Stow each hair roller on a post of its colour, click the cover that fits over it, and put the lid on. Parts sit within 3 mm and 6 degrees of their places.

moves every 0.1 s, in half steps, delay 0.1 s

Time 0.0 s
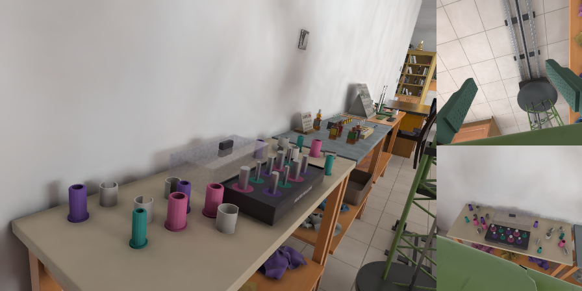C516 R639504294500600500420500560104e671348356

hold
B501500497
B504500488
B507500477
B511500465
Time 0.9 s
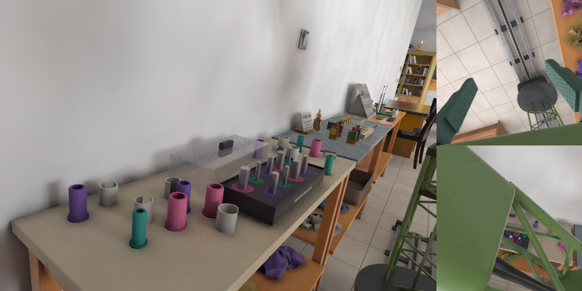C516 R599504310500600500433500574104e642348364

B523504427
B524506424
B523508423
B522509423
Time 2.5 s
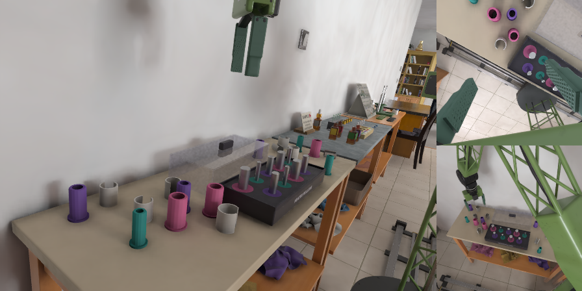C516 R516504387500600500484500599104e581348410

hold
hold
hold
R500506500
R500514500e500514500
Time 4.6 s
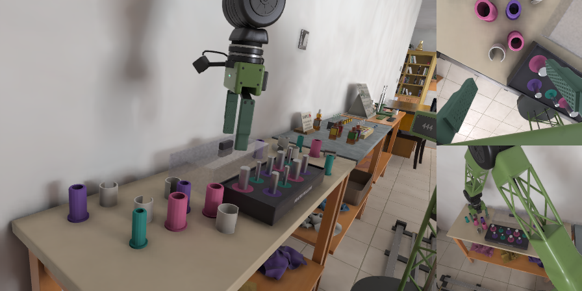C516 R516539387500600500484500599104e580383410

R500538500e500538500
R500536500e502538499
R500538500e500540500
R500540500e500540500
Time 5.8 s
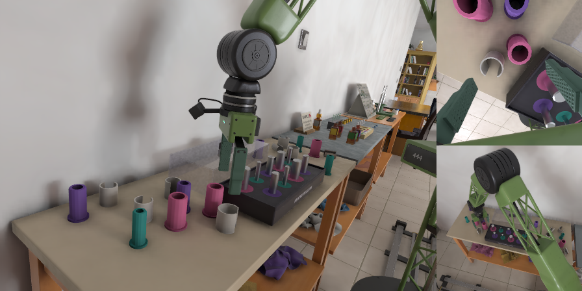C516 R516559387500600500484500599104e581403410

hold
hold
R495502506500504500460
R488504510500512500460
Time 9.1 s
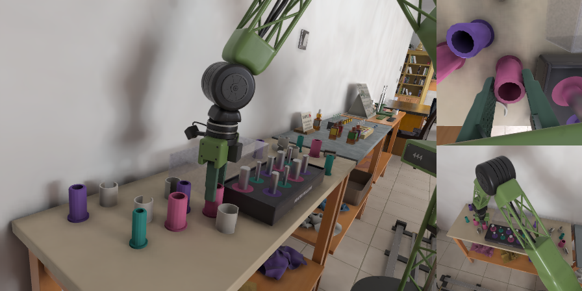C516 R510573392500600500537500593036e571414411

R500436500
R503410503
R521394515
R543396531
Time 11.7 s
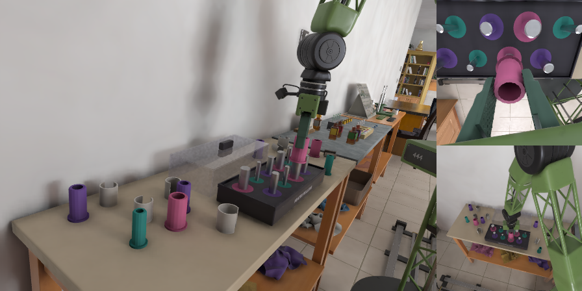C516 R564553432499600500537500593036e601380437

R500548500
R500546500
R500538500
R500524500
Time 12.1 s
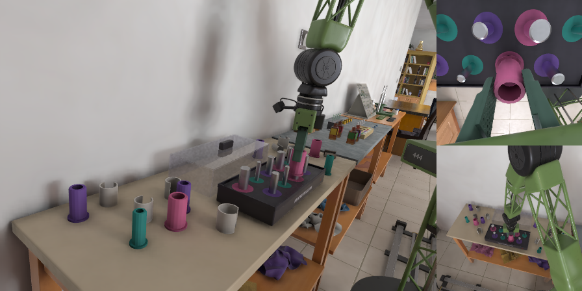C516 R564562432499600500537500593036e592387436

R500516500
hold
hold
R500502500500500500516
hold
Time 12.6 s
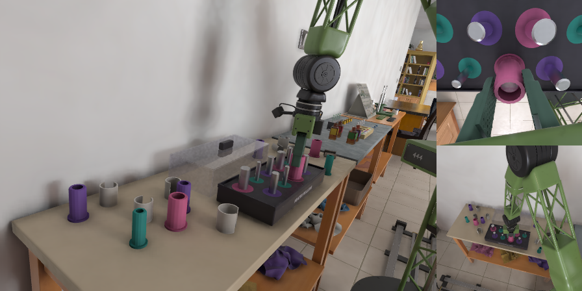C516 R564564432499600500537500593036e590388436

hold
hold
R501498502
R500486500
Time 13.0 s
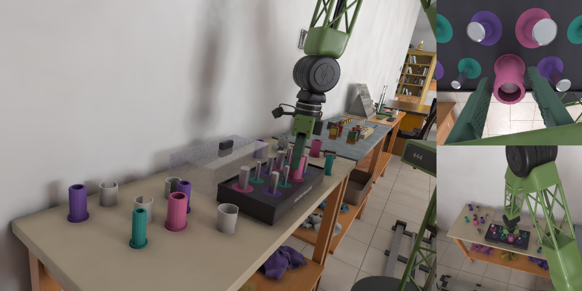C516 R564564432499600500537500593052e590388436

R499468498
R494438495
R484422488
R451442460500504500500
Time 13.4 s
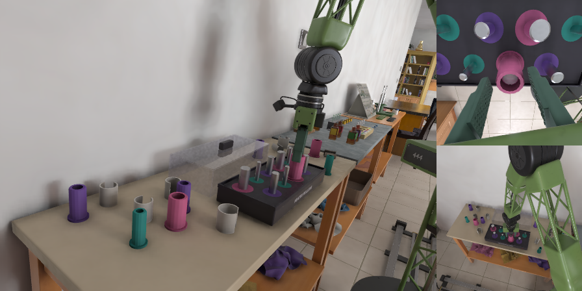C516 R563554431499600500537500593052e601380436

R414478434500506500500
R395506421499510498500
R397514420500512500500
R396522418500512500500
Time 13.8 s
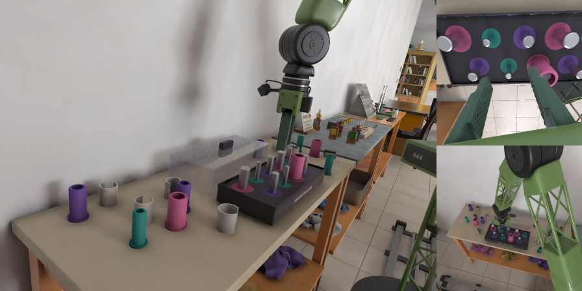C516 R545550417500600500542500591052e595385427

R396524418500512500500
R397524420499514502500
R397522420499514502500
R397522420498512501500
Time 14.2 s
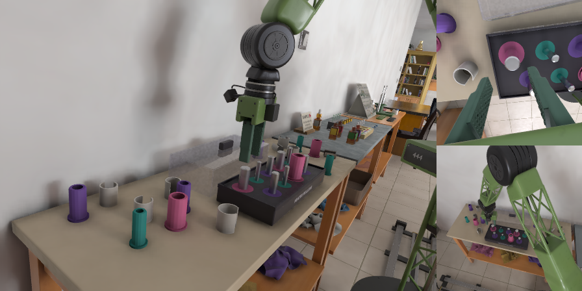C516 R522554400500600500551500586052e584398417

R398524422498512501500
R408524429501510502500
R419524436501508502500
R435526448499506502500
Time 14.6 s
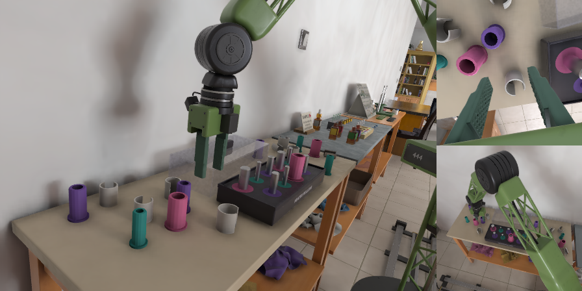C516 R501559384501600501558499582052e574412408

R450526465
R470522477
R486516487
R494510495
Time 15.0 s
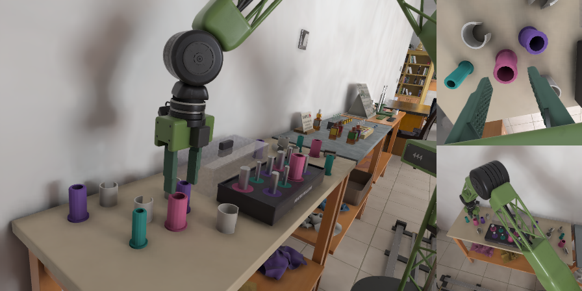C516 R492564377500600500559500581052e569420404

hold
hold
hold
R500512500
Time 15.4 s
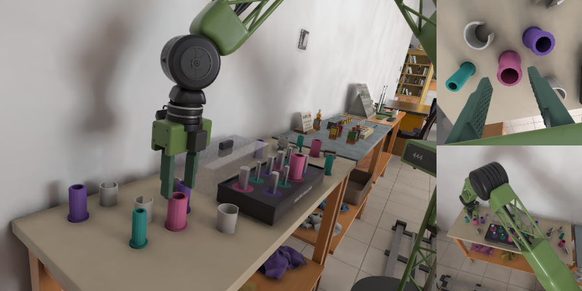C516 R491565376500600500559500581052e569420404

R502524499499502498500
R502536499
R501536502500500500500
R500530500
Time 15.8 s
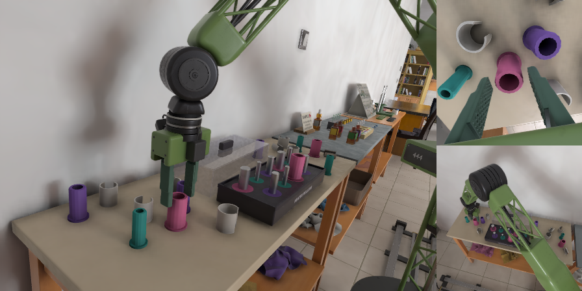C516 R492572376500600500560500580052e566424403

R500520500
hold
hold
hold
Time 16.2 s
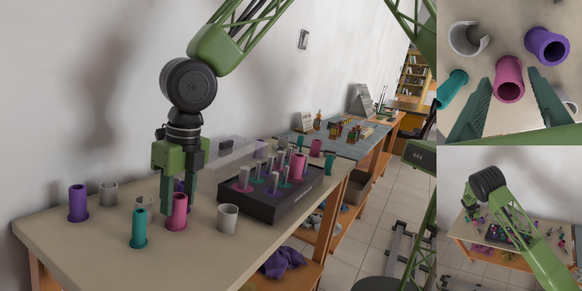C516 R492574376500600500560500580052e565426403

hold
R500500500500500500481
hold
hold
hold
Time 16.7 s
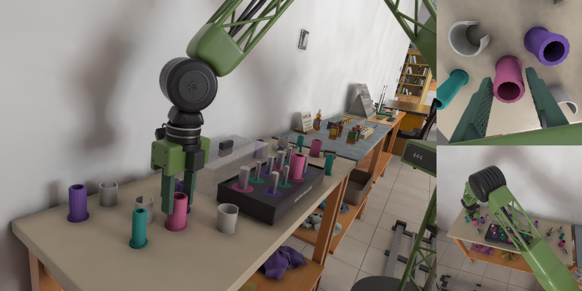C516 R492574376500600500560500580038e565426403

hold
hold
R500498500500500500494
R500486500
R501468502
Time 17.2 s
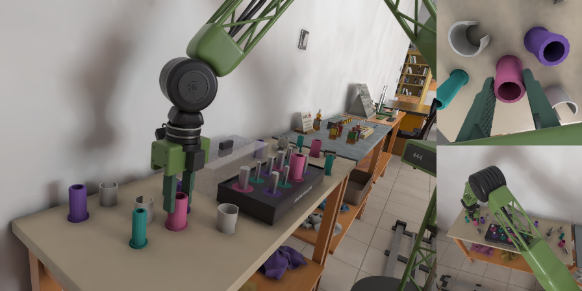C516 R492574376500600500560500580037e566425403

R509440508
R520420517
R545414539
R568424561
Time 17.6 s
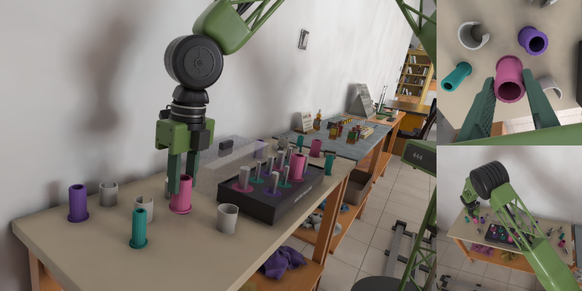C516 R495560379500600500560500580037e574412408

R583442576
R588460578
R584474573
R576482567
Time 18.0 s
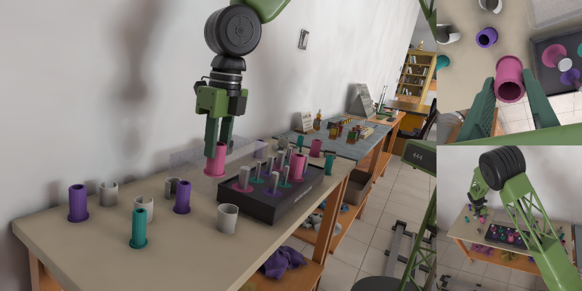C516 R513548395500600500560501580037e586395418

R562492555
R548500542
R529508527
R515512514
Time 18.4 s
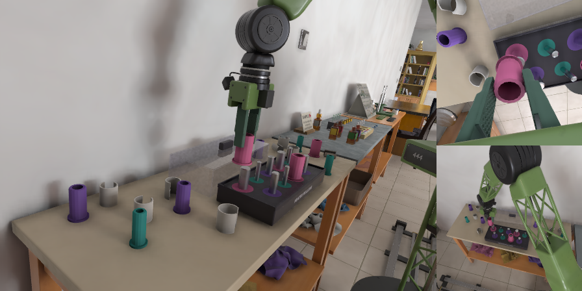C516 R526547406500600500560500580037e591390423

R506508505
hold
hold
hold
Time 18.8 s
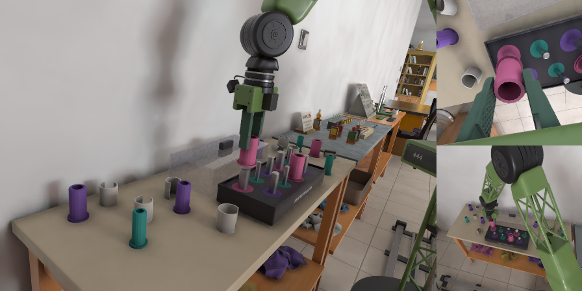C516 R527548407500600500560500580037e591390424

R498508501
R498514501
R498520501
R500524500501500502500
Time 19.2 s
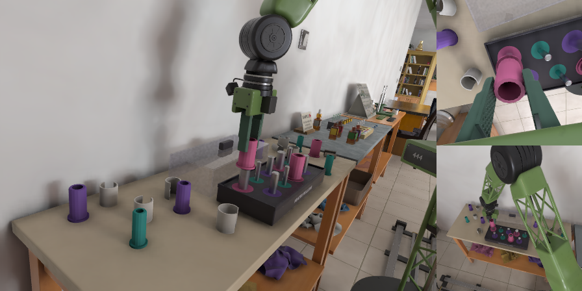C516 R526551407500600500560500580037e589392423

R500538500
R499548498
R500546500
R500538500
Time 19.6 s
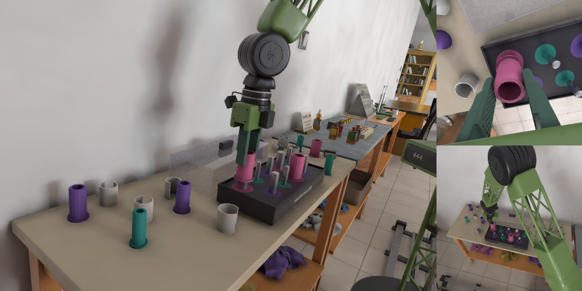C516 R526560407499600500560500580037e583397422

R500524500
R500516500
hold
R500502500
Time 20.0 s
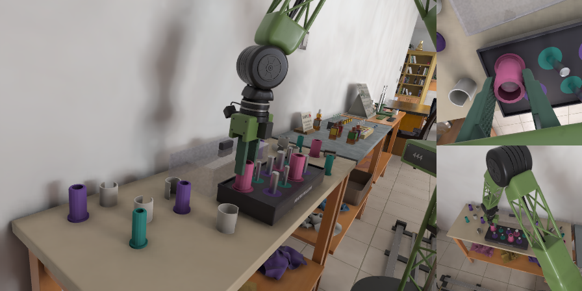C516 R526564407499600500560500580037e581399421

hold
hold
R500500500
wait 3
R500500500500500500510
hold
hold
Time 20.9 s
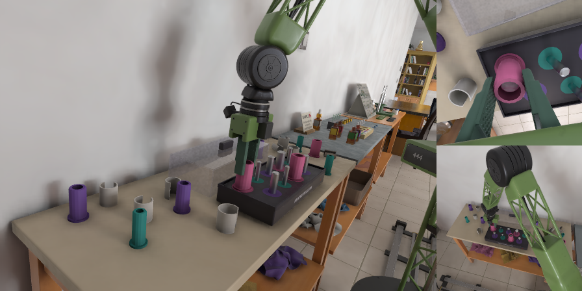C516 R526564407499600500560500580041e581399421

hold
R500496500
R500486500
R500466500
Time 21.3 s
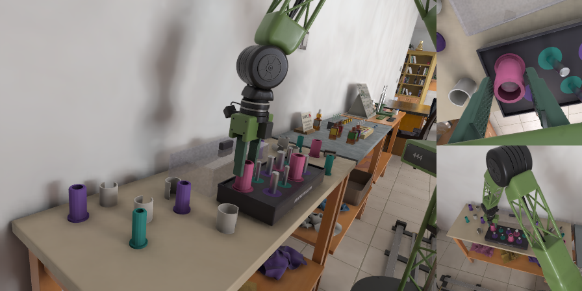C516 R526563407499600500560500580047e582399421

R498438499
R483430484
R452454452
R423488425
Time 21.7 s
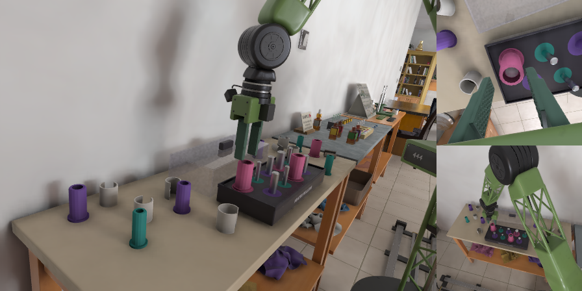C516 R524551404499600500560501580047e587394420

R414512415
R414520415
R412526413
R414528415
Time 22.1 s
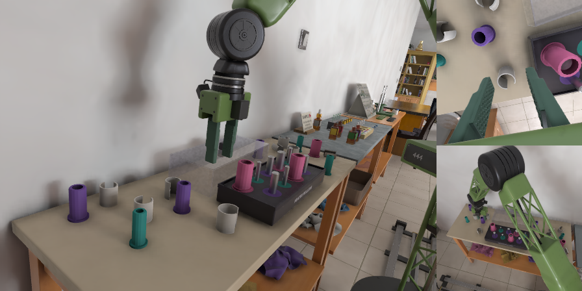C516 R505553386500600500560500580047e578407410

R417530416
R420530421
R427530430
R439528443498500501500
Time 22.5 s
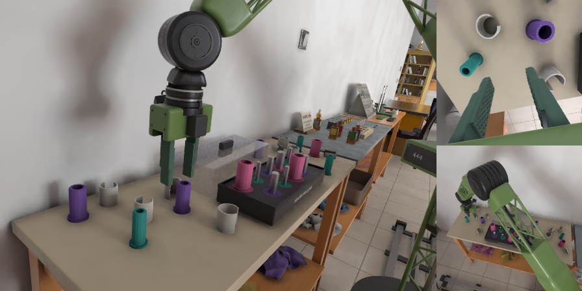C516 R487559368500600501560499580047e568423399

R453526455
R468524468
R482520480
R491514492
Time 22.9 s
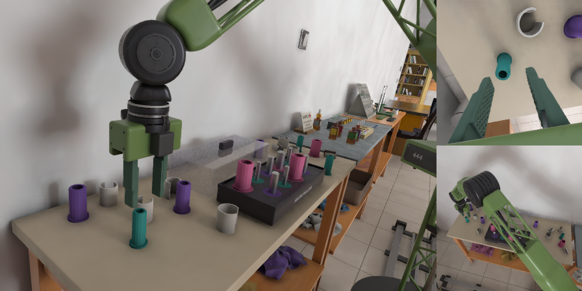C516 R478564359500600500560500580047e564433395

hold
hold
R500500500
hold
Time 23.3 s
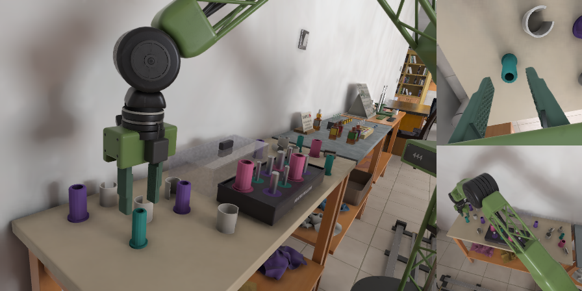C516 R477566359500600500560500580047e563434395

R500506500500500500491
R500516500
R500528500
R500536500
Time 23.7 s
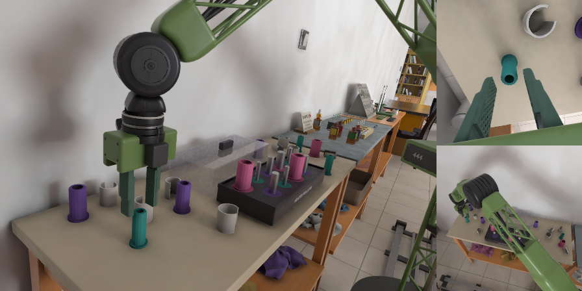C516 R477569359500600500560500580038e562436394

R500534500
R500526500
R500516500
hold
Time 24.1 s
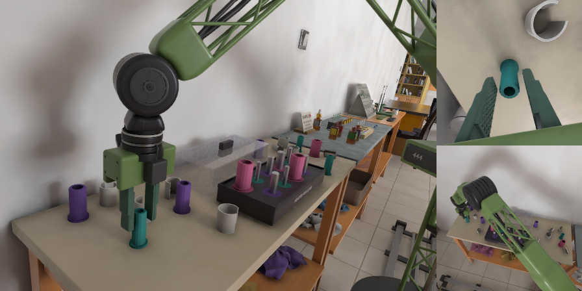C516 R477575359500600500560500580038e561439394

hold
hold
R500500500500498500481
hold
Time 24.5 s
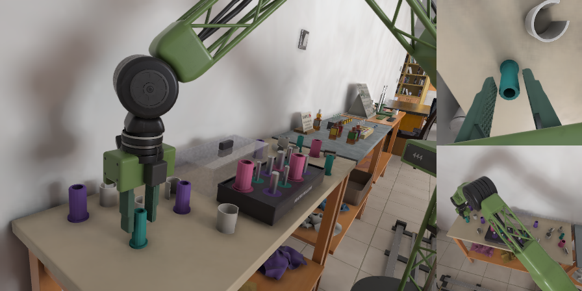C516 R477575359500600500559500581034e561440394

hold
hold
hold
R500500500500502500494
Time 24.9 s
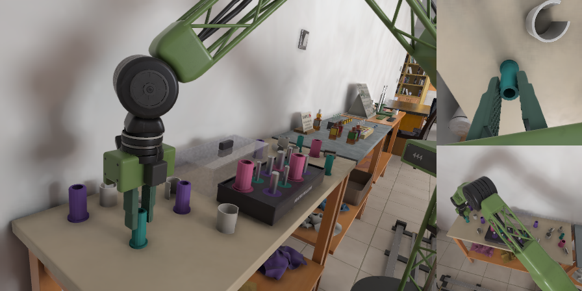C516 R477575359500600500559500581023e561440394

R500496500
R500484500
R500464500
R500438500
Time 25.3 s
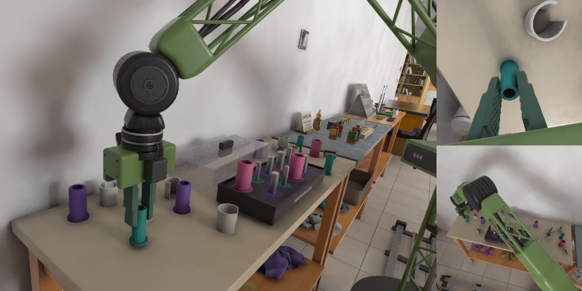C516 R477571359500600500560500580023e562437394

R506416507
R516400520
R534402538
R557424558
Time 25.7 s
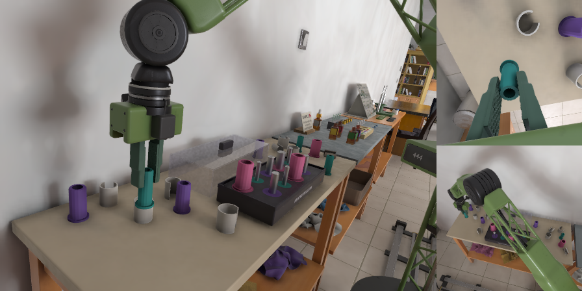C516 R481551363500600500560501580023e569422399

R574452574
R581474584
R582488588
R585496590
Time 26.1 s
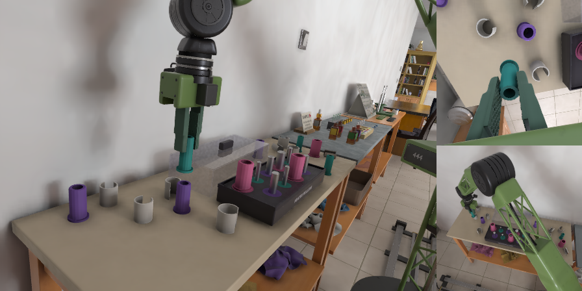C516 R498544381499600499560501580023e580404410

R585498590
R585498590
R582498588
R582498586
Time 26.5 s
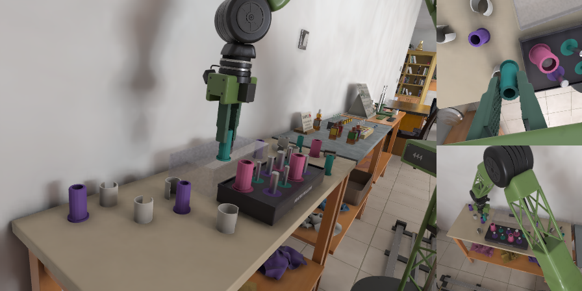C516 R517543400499600499560501580023e589392421

R578500581
R570506573
R556512561
R543520546
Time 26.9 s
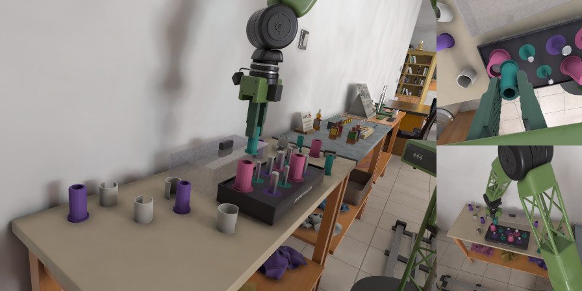C516 R532545416500600499560501580023e595385430

R530520531
R516520518
R506514507
R502508501
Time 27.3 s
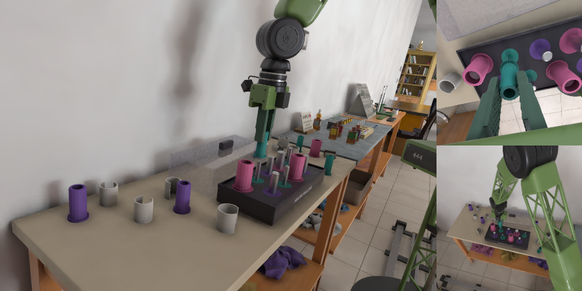C516 R537549421500600500560500580023e594386432

hold
hold
R498506499
R498514499
R498520499
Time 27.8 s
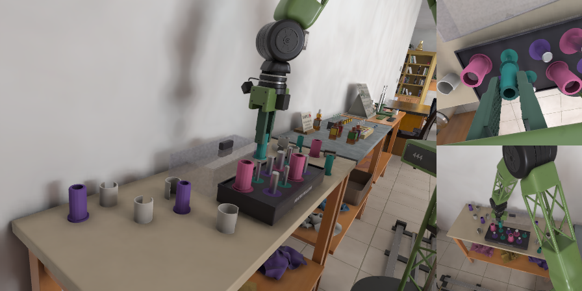C516 R537550421500600500560500580023e593387432

R500524500
R500538500
R500550500
R500546500
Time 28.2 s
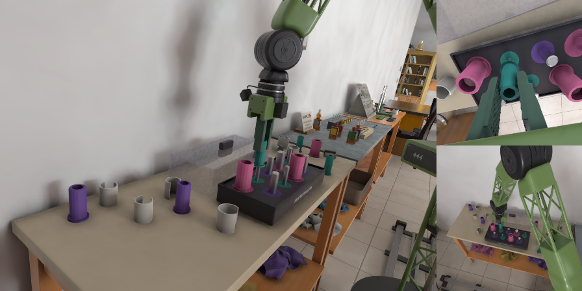C516 R536557420500600500560500580023e587392430

R500536500
R500524500
R500516500
R500508500
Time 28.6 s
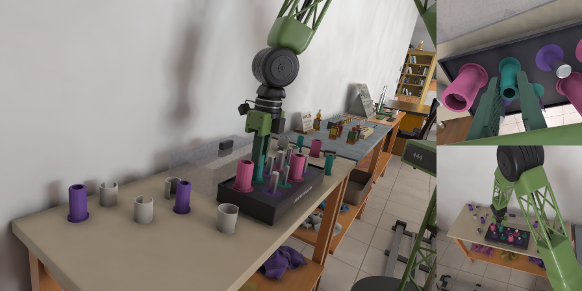C516 R537564420500600500560500580023e583396430

hold
hold
R500500500
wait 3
R500500500500500500522
hold
hold
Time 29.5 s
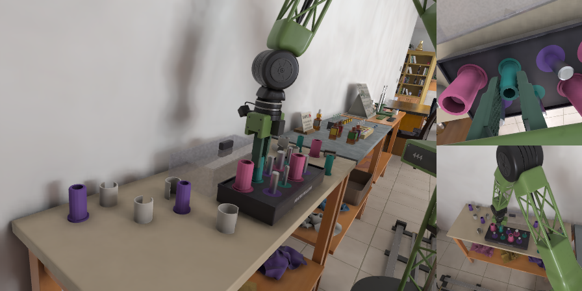C516 R537565420500600500560500580026e583396430

hold
hold
hold
R500496500
R500484500
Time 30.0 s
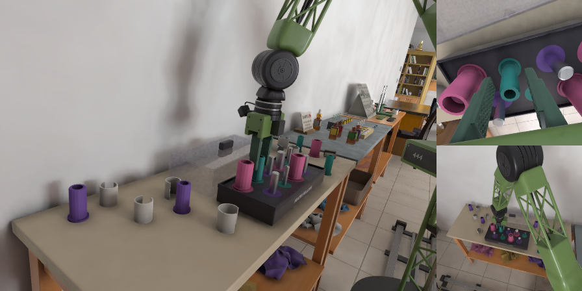C516 R537564420500600500560500580045e583395430

R496464499
R488438495
R468434482
R430458462
